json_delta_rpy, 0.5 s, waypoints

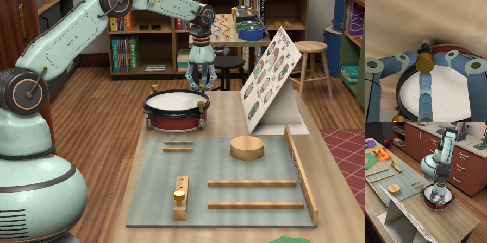R 413 -486 955, 2 -1 -100, -98 19 -2, 26, tips 0 -23 146, 17 10 145, -18 9 145. Base. Camera -1341 -509 1538, 92 5 -38, 4 -100 -3

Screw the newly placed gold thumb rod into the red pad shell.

{"arm": {"position": {"x": 0.5, "y": -0.6, "z": -0.5}, "rotation": {"roll": -0.8, "pitch": 1.0, "yaw": 63.0}, "thumb": {"thumb_x": 0.0, "thumb_y": 0.8, "thumb_z": -0.2}, "index": {"index_x": -0.8, "index_y": -1.0, "index_z": -0.5}, "middle": {"middle_x": 0.3, "middle_y": -0.2, "middle_z": -0.1}}, "base": {"forward": -0.1, "left": -0.1, "turn_left": 0.0}}
